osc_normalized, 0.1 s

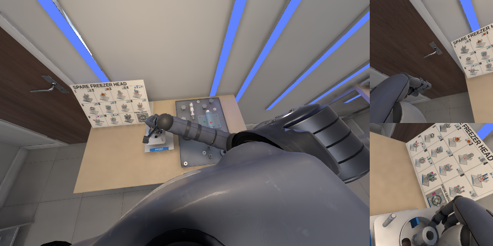R 443 -21 151, 0 0 -100, 92 38 0, 13, tips 15 28 124, 15 68 125, 7 45 63, -10 42 56, -22 42 51. L 415 449 536, 0 0 -100, -100 0 0, 96, tips 15 12 123, 21 -106 124, 4 -106 125, -13 -107 122, -28 -104 102. Base. Head -29 62. Camera 106 -30 792, 41 -22 -89, -48 -88 0

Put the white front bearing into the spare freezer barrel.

[-0.004, 0.003, -0.016, 0.000, 0.000, 0.000, 1.00, 0.000, 0.000, 0.000, 0.000, 0.000, 0.000, 0.000, 0.000, 0.000, 0.000, 0.000, 0.000, 0.000, 0.000, 0.000, 0.000, 0.000, 0.000, 0.000, 0.000, 0.000, -1.00, 0.000, 0.000, 0.000, 0.000, 0.000, 0.000, 0.000, 0.000, 0.000, 0.000, 0.000, 0.000, 0.000, 0.000, 0.000, 0.000, 0.000, 0.000, 0.000, 0.000]
